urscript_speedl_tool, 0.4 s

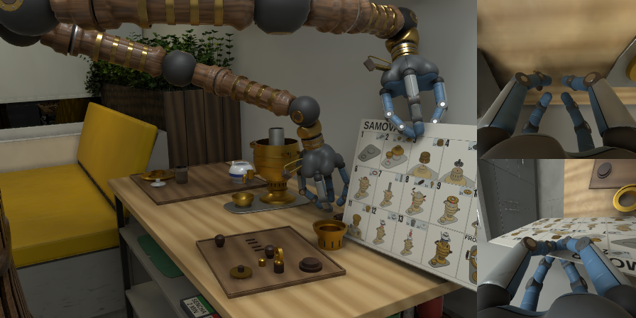R 386 164 950, -1 82 -57, 37 53 76, 2, tips 0 -9 175, 12 -1 176, -1 12 176, -13 2 177. L 248 408 1216, 27 95 14, -92 22 32, 35, tips 0 28 179, 27 0 179, 0 -27 179, -27 0 179. Base. Camera 451, -1 22 98, 100 4 0

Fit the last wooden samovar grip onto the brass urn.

speedl(in_tool([-0.004, -0.003, 0.030, 0.00, 0.01, 0.00]), a=5) # right
rq_move(255) # right
set_thumb([0.000, 0.000, 0.000]) # right
set_index([-0.015, 0.000, -0.012]) # right
set_middle([0.001, 0.003, 0.003]) # right
set_ring([-0.002, -0.003, 0.002]) # right
speedl(in_tool([-0.049, -0.033, -0.184, 0.06, 0.16, -0.05]), a=5) # left
rq_move(230) # left
set_thumb([0.000, -0.019, -0.001]) # left
set_index([-0.018, 0.000, 0.000]) # left
set_middle([0.000, 0.023, 0.000]) # left
set_ring([0.019, 0.000, -0.001]) # left
set_base([0.000, 0.000, 0.000])
